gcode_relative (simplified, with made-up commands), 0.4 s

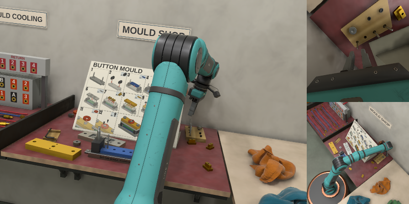R 833 136 93, -1 20 -98, -100 -7 0, 21. Base. Camera -396 -253 444, 87 42 -24, 46 -88 11

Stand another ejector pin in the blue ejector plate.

G91 G1 X0.1 Y0.5 Z-24.8
